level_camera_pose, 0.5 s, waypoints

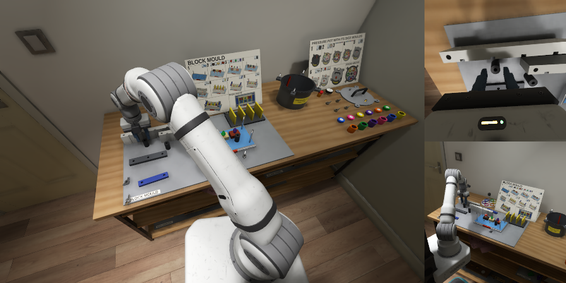R -324 609 521, 0 100 0, 95 0 31, 36. Base. Camera 678, 0 77 63, 100 0 0
R419652380500600500595500531036 B500500500

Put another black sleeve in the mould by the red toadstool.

R419659380500600500595500531036
